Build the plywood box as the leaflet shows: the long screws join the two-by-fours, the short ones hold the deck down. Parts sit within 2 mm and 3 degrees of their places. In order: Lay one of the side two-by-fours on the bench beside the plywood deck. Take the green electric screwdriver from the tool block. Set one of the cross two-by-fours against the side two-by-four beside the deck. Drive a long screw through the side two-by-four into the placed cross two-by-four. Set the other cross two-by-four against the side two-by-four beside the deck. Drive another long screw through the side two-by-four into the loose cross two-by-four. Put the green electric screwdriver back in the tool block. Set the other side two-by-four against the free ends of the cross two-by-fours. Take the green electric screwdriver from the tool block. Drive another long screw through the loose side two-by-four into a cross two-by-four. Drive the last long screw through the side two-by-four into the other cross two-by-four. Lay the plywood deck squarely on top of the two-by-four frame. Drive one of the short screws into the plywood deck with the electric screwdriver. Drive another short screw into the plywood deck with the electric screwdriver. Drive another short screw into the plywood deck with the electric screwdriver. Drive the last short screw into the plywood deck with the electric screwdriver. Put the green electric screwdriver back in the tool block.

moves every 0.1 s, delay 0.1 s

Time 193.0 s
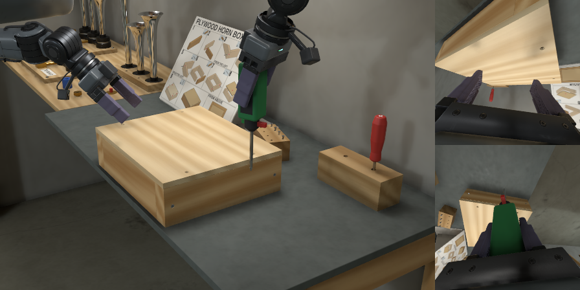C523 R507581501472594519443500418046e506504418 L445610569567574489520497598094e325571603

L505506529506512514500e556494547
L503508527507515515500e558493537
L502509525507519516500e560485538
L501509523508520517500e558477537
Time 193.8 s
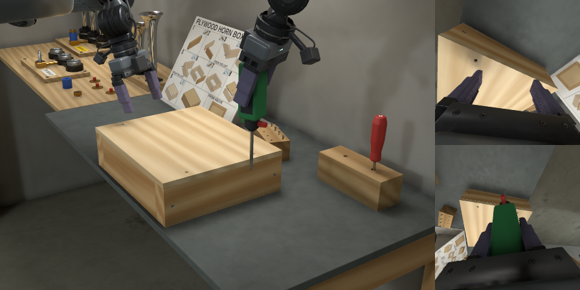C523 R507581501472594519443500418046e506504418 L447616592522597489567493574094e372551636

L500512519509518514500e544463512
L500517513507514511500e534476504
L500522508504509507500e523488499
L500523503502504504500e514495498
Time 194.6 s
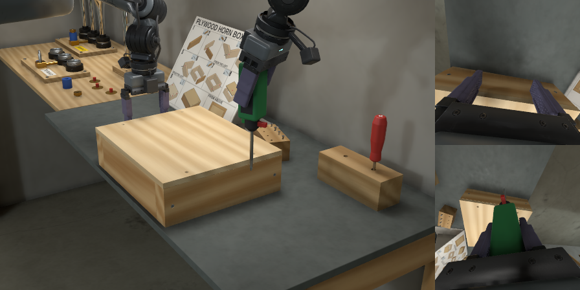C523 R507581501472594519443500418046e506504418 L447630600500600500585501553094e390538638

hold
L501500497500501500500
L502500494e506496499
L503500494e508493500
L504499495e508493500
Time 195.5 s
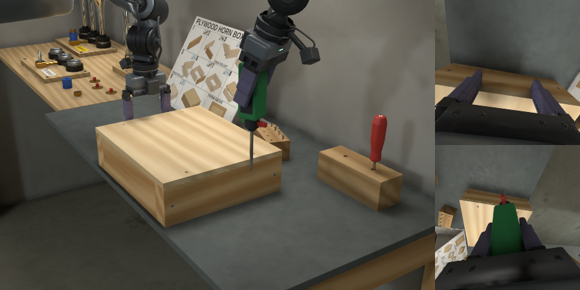C523 R507581501472594519443500418046e506504418 L448630597499600500585500553094e394535638

L499500502
L498500505e497494504
L496500508e496493505
L496500509e494497504
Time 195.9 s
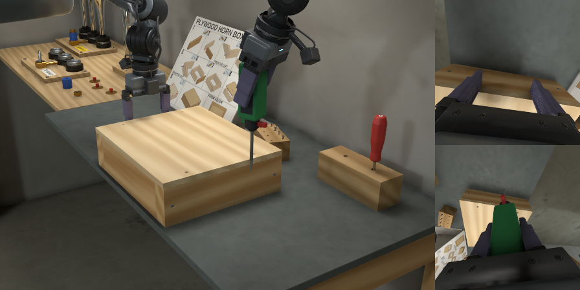C523 R507581501472594519443500418046e506504418 L448630598500600500585500552094e393533639

L497501505e496499502
hold
hold
hold
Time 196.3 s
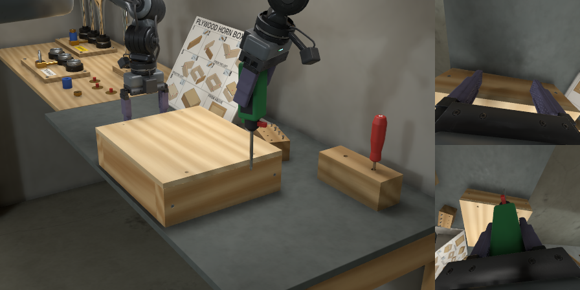C523 R507581501472594519443500418046e506504418 L447630600500600500585500553094e392532639

L500492500
L500483500e502485505
L500475501e506472507
L500472502e506467507
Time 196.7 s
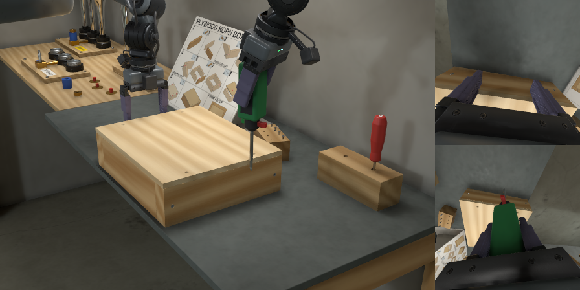C523 R507581501472594519443500418046e506504418 L447625600500600500585500552094e393526641

L500476501e504474505
L500484500e503481503
L499492500
hold
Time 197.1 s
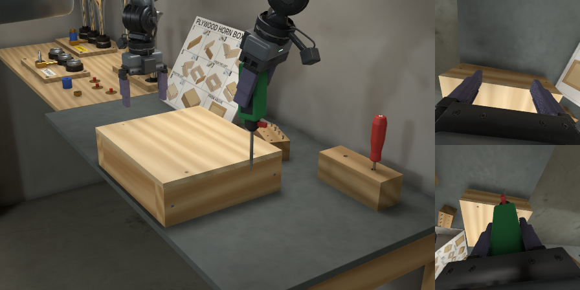C523 R507581501472594519443500418046e506504418 L447616601500600500585500552094e394517643

hold
hold
hold
R500495500e500496500 L501496500e500496500
R500489500e500489500 L500490500e500489500
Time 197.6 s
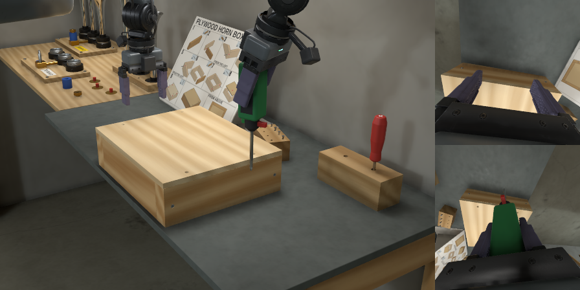C523 R507581501472594519443500418046e506503418 L446615601500600500585501553094e394517643

R501482500e500482500 L501483500e500483500
R501477500e500478500 L500478500e500478500
R501472500e500477500 L500473500e500475501
R500474500e500478499 L500474500e499477501
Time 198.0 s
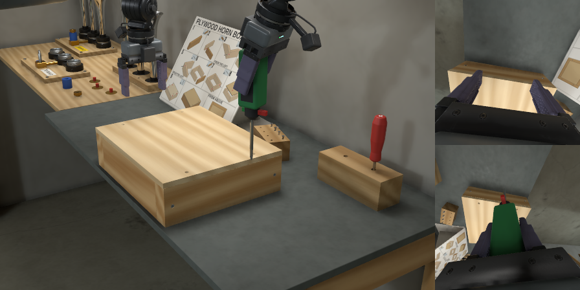C523 R507572501472594519443500418046e506494418 L446607601500600500585500552094e394507643

R500478500e500480500 L501478500e500479500
R500478500e500480500 L501479500e500479500
R500479500e500479500 L501480500e500479500
R500479500e500478500 L500480500e500479500
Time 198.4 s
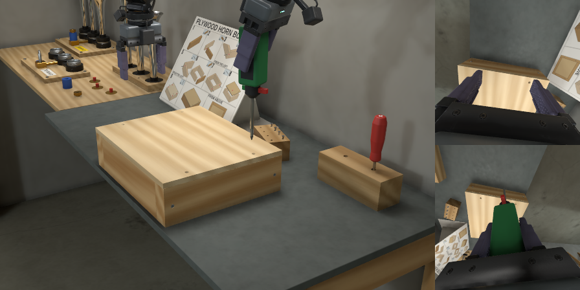C523 R507562501472594519443500418046e506485418 L447596601500600500585500552094e394498643

R500478500e500478500 L500479500e500479500
R501477500e500479500 L500478500e500479500
R501478500e500479500 L500479500e500479500
R500483500e500480500 L500484500e500482500
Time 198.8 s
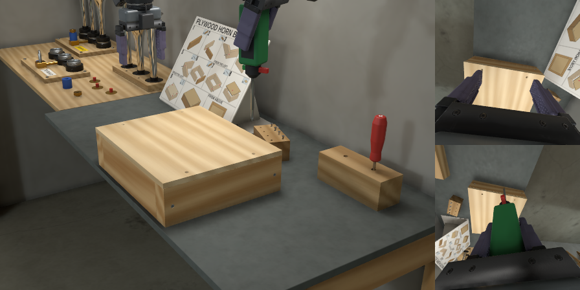C523 R507553501472594519443500418046e506476418 L446587601500600500585500552094e394488643

R500490500e500484500 L501491500e501487499
L500497500
hold
hold
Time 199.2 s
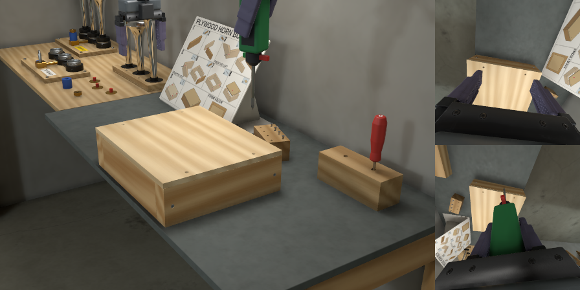C523 R507550501472594519443500418046e506472418 L447583601500600500585500552094e395485643

hold
hold
B500502498
B500513491
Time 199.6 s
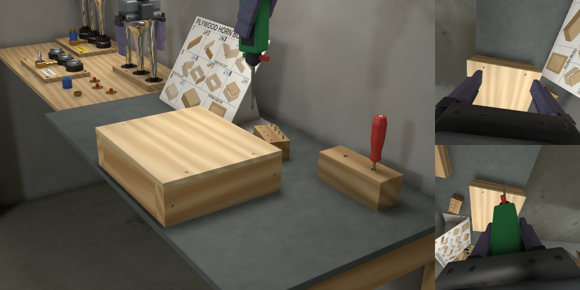C523 R507549501472594519443500418046e506472418 L447583601500600500585500552094e395485643

B501527482
B501534477
B500530479
R501498499 B500516489
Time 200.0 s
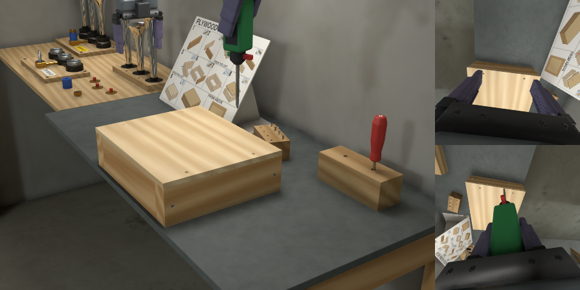C523 R498550504473594521438500421046e492472421 L443583608499600500588501547094e394485652

hold
hold
hold
hold
